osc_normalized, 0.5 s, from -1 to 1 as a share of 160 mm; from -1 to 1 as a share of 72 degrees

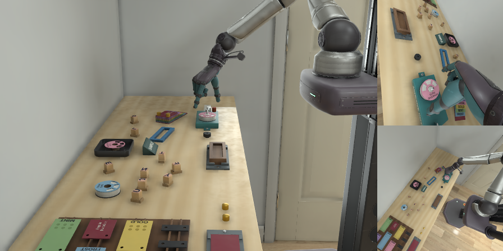R 423 -274 87, 0 0 -100, 78 63 0, 72, tips 15 -12 123, 15 105 124, 6 43 74, -10 40 66, -21 39 59. Base. Camera 580 1262 516, -5 -95 -32, -100 6 -1

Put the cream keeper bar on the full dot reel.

[-0.027, -0.294, 0.004, 0.004, 0.001, -0.160, 0.34, 0.006, 0.160, -0.091, 0.006, -0.166, -0.105, 0.000, 0.000, 0.000, 0.000, 0.000, 0.000, 0.000, 0.000, 0.000, 0.000, 0.000, 0.000]
